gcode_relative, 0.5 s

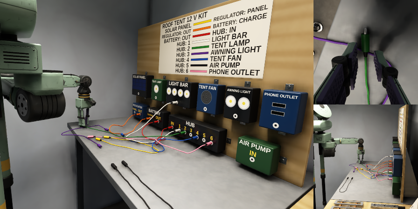R 477 445 35, 0 1 -100, 89 46 0, 25. Base. Camera 172 -711 350, 58 80 -16, 81 -58 5

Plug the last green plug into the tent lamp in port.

G91 G1 X0.3 Y0.0 Z-10.6 A0.0 B0.0 C0.3 S23.8
